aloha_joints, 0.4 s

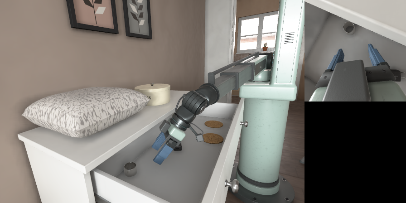R joints -78 84 198 181 -29 -57 52, 342 934 61, 50 37 -79, 59 -81 0, 77. Camera 67 1358 377, 54 -81 -25, -84 -54 -7
[-1.359, 1.466, 0.198, 0.181, -0.508, -0.999, 0.902, 0.82]

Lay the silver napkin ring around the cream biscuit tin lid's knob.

[-1.362, 1.468, 0.207, 0.190, -0.531, -1.019, 0.940, 0.82]
